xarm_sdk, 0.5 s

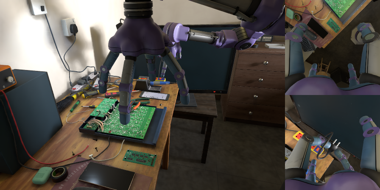R 466 -672 157, -11 -71 -70, -93 33 -19, 24, tips 0 -22 162, 116 0 177, 0 22 163, -115 0 177. L 737 -15 286, 0 0 -100, -47 -88 0, 195, tips 0 110 179, 110 0 179, 0 -110 179, -110 0 179. Camera 805 399 506, -15 -87 -48, -98 18 -3
right.set_servo_cartesian([466.5, -671.6, 156.5, -165.0, -43.6, -119.9])
right.set_gripper_position(104)
right.move_thumb(0.0, -21.6, 162.1)
right.move_index(115.6, 0.0, 177.0)
right.move_middle(0.3, 21.8, 162.9)
right.move_ring(-115.4, -0.1, 177.2)
left.set_servo_cartesian([737.2, -14.9, 285.9, -179.9, 0.0, -28.2])
left.set_gripper_position(850)
left.move_thumb(0.0, 109.8, 178.8)
left.move_index(109.9, 0.0, 178.8)
left.move_middle(0.0, -109.9, 178.8)
left.move_ring(-109.9, 0.0, 178.8)

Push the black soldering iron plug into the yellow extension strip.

right.set_servo_cartesian([465.0, -672.9, 157.5, -164.3, -46.3, -120.9])
right.set_gripper_position(39)
right.move_thumb(0.0, -18.8, 160.6)
right.move_index(117.1, 0.0, 176.5)
right.move_middle(0.1, 16.0, 159.6)
right.move_ring(-116.7, 0.0, 176.3)
left.set_servo_cartesian([737.3, -15.0, 286.0, -180.0, 0.0, -28.2])
